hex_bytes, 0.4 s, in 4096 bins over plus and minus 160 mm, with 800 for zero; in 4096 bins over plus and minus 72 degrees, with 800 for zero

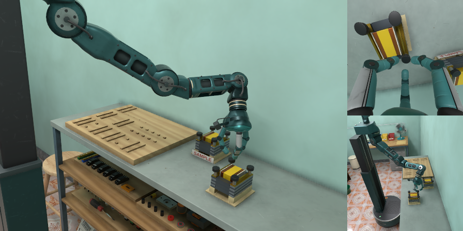R 238 535 1048, 0 100 0, -6 0 100, 32, tips 0 -25 152, 21 12 152, -21 12 153. Base. Camera 665, 2 36 93, 100 -5 0

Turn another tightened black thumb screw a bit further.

72871E4C280480A522C86800800800800800800800800800800800800
